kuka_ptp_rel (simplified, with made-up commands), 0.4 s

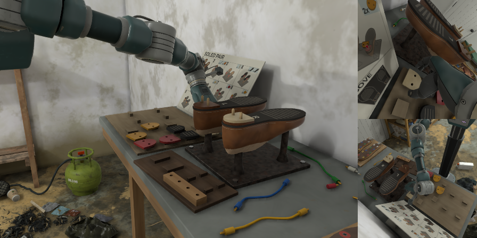R joints 74 -3 -99 39 62 -101 141, 626 -35 868, 0 0 -100, -9 -100 0, 69, tips 15 5 125, 24 88 125, 6 89 125, -10 40 66, -22 39 60. Torso joints 758. Base. Camera 51 -860 1226, 46 83 -32, 87 -49 0

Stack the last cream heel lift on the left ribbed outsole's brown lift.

PTP_REL {A1 -2.06, A2 -1.89, A3 -0.27, A4 -4.43, A5 -1.15, A6 2.36, A7 -1.28}
GRIP(68.6)
